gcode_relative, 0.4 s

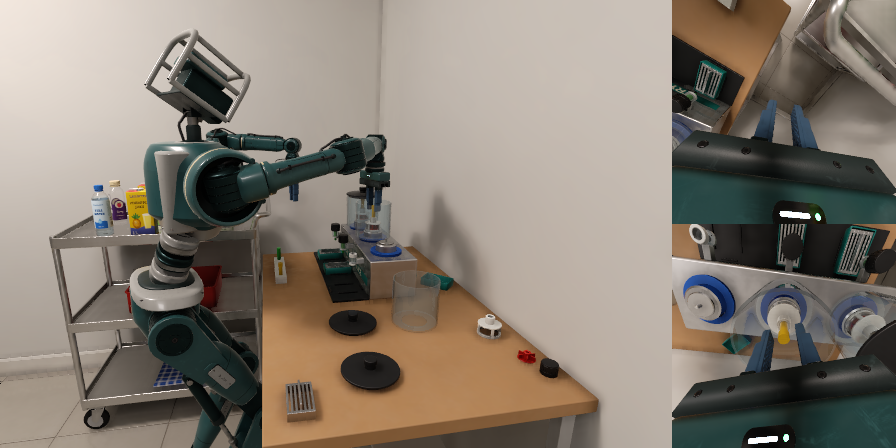R 579 -69 233, 0 0 -100, 0 100 0, 31. L 458 314 212, -1 0 -100, 1 100 0, 22. Base. Camera -182 -1109 504, 49 83 -25, 86 -51 0

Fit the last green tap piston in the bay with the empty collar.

T1 G91 G1 X-3.5 Y3.0 Z47.1
